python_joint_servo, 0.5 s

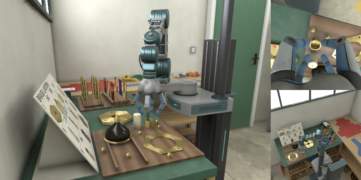R joints 4 -59 3 130 0 47 -3, 384 226 85, 0 0 -100, 52 86 0, 53, tips 0 -36 158, 36 0 158, 0 36 158, -36 0 158. Torso joints 584. Base. Camera 693 1013 394, -28 -93 -24, -96 30 -1
arm.servo_j([0.061, -1.036, 0.058, 2.265, -0.006, 0.820, -0.051])
arm.gripper.move(0.053)
arm.move_thumb(0.000, -0.036, 0.158)
arm.move_index(0.036, 0.000, 0.158)
arm.move_middle(0.000, 0.036, 0.158)
arm.move_ring(-0.036, 0.000, 0.158)
torso.move(0.584)
base.move(0.000, 0.000, 0.000)

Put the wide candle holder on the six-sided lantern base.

arm.servo_j([0.056, -1.032, 0.110, 2.287, 0.001, 0.751, -0.047])
